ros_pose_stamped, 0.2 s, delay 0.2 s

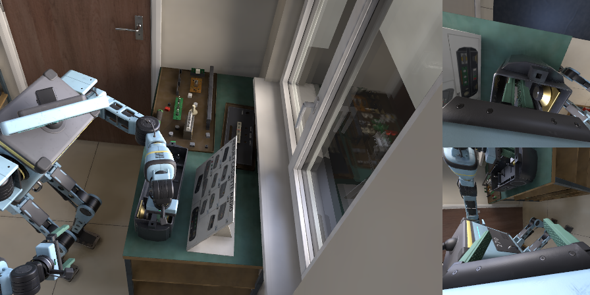R 397 -322 233, -6 85 -53, 36 -47 -80, 110. L 597 -37 105, 0 0 -100, -96 -28 0, 8. Base. Camera 943 -758 1461, -15 65 -75, 92 36 13
right_pose: {position: {x: 0.3970, y: -0.3224, z: 0.2332}, orientation: {x: -0.855, y: -0.177, z: -0.065, w: 0.483}}
right_gripper: {position: 0.1100}
left_pose: {position: {x: 0.5975, y: -0.0375, z: 0.1048}, orientation: {x: -0.801, y: 0.599, z: 0.001, w: 0.002}}
left_gripper: {position: 0.0078}
base: {forward: 0.0000, left: 0.0000, turn_left: 0.000}

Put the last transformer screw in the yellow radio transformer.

right_pose: {position: {x: 0.3969, y: -0.3223, z: 0.2333}, orientation: {x: -0.855, y: -0.177, z: -0.065, w: 0.483}}
left_pose: {position: {x: 0.5977, y: -0.0373, z: 0.0971}, orientation: {x: -0.801, y: 0.599, z: 0.000, w: 0.002}}
left_gripper: {position: 0.0000}
base: {forward: -0.0001, left: 0.0002, turn_left: 0.000}
